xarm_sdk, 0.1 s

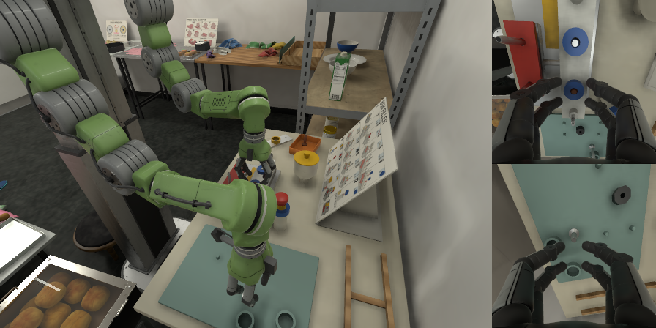R 581 -295 94, 0 0 -100, 19 98 0, 25, tips 18 -20 147, 18 20 147, -18 20 146, -18 -20 146. L 480 21 115, 0 1 -100, 100 0 0, 36, tips 18 26 147, 18 -26 147, -18 -26 147, -18 26 147. Camera 682 -530 633, -31 72 -62, 93 35 -5
right.set_servo_cartesian([580.9, -294.8, 94.2, 180.0, -0.1, 169.0])
right.set_gripper_position(166)
right.move_thumb(18.3, -20.4, 146.8)
right.move_index(18.4, 20.2, 146.8)
right.move_middle(-18.4, 19.8, 146.2)
right.move_ring(-18.4, -20.2, 146.3)
left.set_servo_cartesian([479.8, 20.7, 114.5, -179.7, -0.7, 90.2])
left.set_gripper_position(243)
left.move_thumb(18.1, 25.9, 146.6)
left.move_index(18.4, -26.1, 146.6)
left.move_middle(-18.4, -26.4, 146.6)
left.move_ring(-18.4, 26.1, 146.5)

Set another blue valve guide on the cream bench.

right.set_servo_cartesian([580.8, -294.8, 94.2, 180.0, -0.1, 169.0])
right.set_gripper_position(169)
right.move_thumb(18.3, -20.1, 146.0)
right.move_index(18.4, 20.6, 147.0)
right.move_middle(-18.4, 19.9, 146.2)
right.move_ring(-18.4, -20.3, 146.2)
left.set_servo_cartesian([480.2, 14.0, 99.5, -179.9, -0.2, 90.2])
left.set_gripper_position(246)
left.move_thumb(18.1, 26.2, 146.1)
left.move_index(18.4, -26.7, 146.5)
left.move_middle(-18.4, -26.3, 146.6)
left.move_ring(-18.4, 26.5, 146.6)
